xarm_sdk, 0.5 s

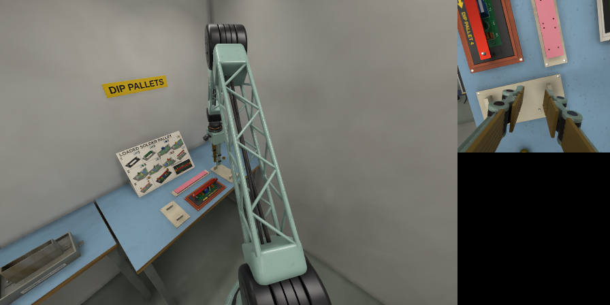R 705 -487 114, -2 1 -100, 94 -35 -2, 37. Base. Camera 38 143 803, 55 -62 -56, -75 -66 0
arm.set_servo_cartesian([704.7, -486.9, 113.5, -178.6, -0.3, 69.8])
arm.set_gripper_position(180)
base.move(0.0, 0.0, 0.0)

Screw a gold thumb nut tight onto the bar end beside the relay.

arm.set_servo_cartesian([766.4, -602.7, 77.6, -180.1, 0.2, 54.5])
base.move(0.1, 0.0, 0.0)
